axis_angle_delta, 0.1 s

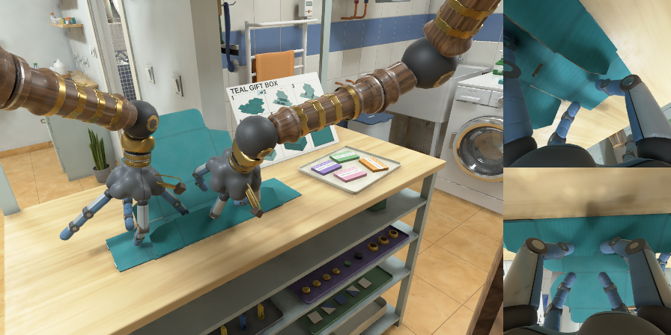R 598 -13 935, 64 -3 -77, 58 67 46, 75, tips 0 -47 179, 48 0 179, 0 47 179, -47 0 179. L 646 214 891, 2 23 -97, -100 4 -1, 50, tips 0 35 179, 144 -1 159, 0 -35 179, -146 0 157. Base. Camera -68 329 1377, 75 -49 -44, -57 -82 -4

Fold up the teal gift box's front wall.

right position: 0.3 -0.1 -0.3; rotation: -0.53 -0.78 -0.33 0.3; gripper: 7.5; thumb: 0.0 0.0 0.0; index: 0.7 -0.7 0.1; middle: 0.0 -0.1 0.0; ring: 0.0 0.0 0.0
left position: -0.3 0.4 -0.7; rotation: 0.97 0.10 -0.21 4.6; gripper: 5.0; thumb: 0.0 0.0 0.0; index: -1.7 0.5 1.2; middle: 0.0 0.0 0.0
base: 0.0 0.0 0.0
